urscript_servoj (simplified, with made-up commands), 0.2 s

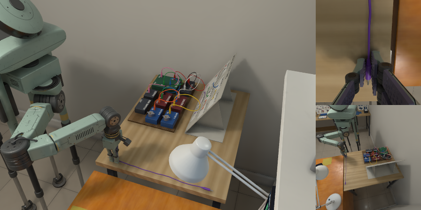R joints 63 95 -84 134 -82 90 61, 566 25 17, 0 0 -100, 19 -98 0, 9. Torso joints 582. Base. Camera 1243 -664 1059, -43 66 -61, 84 54 0
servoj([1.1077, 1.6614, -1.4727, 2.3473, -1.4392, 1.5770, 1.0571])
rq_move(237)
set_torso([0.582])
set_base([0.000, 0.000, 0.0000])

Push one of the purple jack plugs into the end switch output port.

servoj([1.1014, 1.6990, -1.4010, 2.3495, -1.3747, 1.5997, 1.0830])
rq_move(255)
